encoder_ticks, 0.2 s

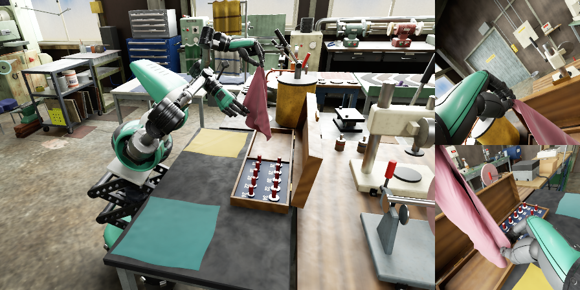R joints 164 27 -93 109 80 -111 161, 559 -67 191, 71 19 -67, 26 -96 0, 0, tips 15 40 124, 24 54 126, 7 54 125, -10 40 66, -21 39 60. L joints 164 -1 -76 57 57 -95 58, 610 -54 377, 57 9 -82, -81 -12 -57, 0, tips 15 -46 123, 24 -53 126, 5 -50 124, -10 -43 56, -22 -42 51. Torso joints 41. Base. Camera 633 -1125 606, -16 87 -47, 99 16 -3
3914,2355,986,3292,2955,784,3877,0,15,40,124,24,54,126,7,54,125,-10,40,66,-21,39,60,3912,2033,1187,2694,2699,965,2708,0,15,-46,123,24,-53,126,5,-50,124,-10,-43,56,-22,-42,51,41,0,0,2048

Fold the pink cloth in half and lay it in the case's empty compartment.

3914,2355,986,3292,2955,785,3877,0,15,45,125,24,48,125,7,49,125,-10,40,66,-21,39,60,3913,2032,1187,2693,2699,965,2708,0,16,-57,117,21,-42,122,5,-44,121,-10,-43,56,-21,-42,51,41,0,0,2048
